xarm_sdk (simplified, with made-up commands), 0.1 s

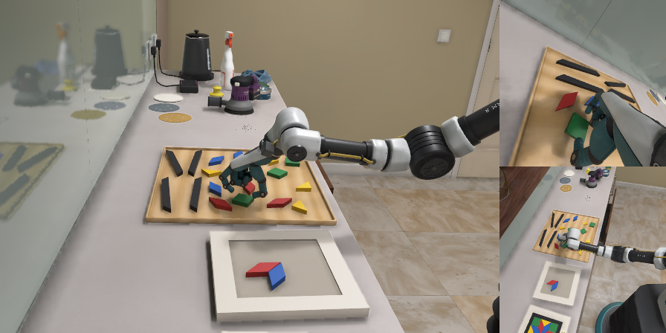R 546 -553 23, 0 0 -100, 73 -68 0, 31, tips 15 15 108, 16 79 108, 6 43 74, -10 40 66, -22 39 59. Base. Camera 925 450 548, -34 -86 -38, -94 34 6
arm.set_servo_cartesian([546.1, -552.9, 22.7, -179.8, 0.0, 47.1])
arm.set_gripper_position(274)
arm.move_thumb(15.4, 15.1, 107.6)
arm.move_index(15.7, 78.9, 108.3)
arm.move_middle(6.4, 43.2, 73.9)
arm.move_ring(-9.6, 40.2, 66.1)
arm.move_little(-21.5, 39.0, 59.5)
base.move(0.0, 0.0, 0.0)

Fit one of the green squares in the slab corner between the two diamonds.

arm.set_servo_cartesian([546.4, -552.1, 13.0, -180.4, 0.1, 46.6])
arm.set_gripper_position(276)
arm.move_thumb(15.4, 14.9, 107.6)
arm.move_index(15.7, 79.0, 108.3)
arm.move_middle(6.4, 43.2, 74.1)
arm.move_little(-21.4, 39.0, 59.6)
base.move(-0.1, -0.2, 0.0)
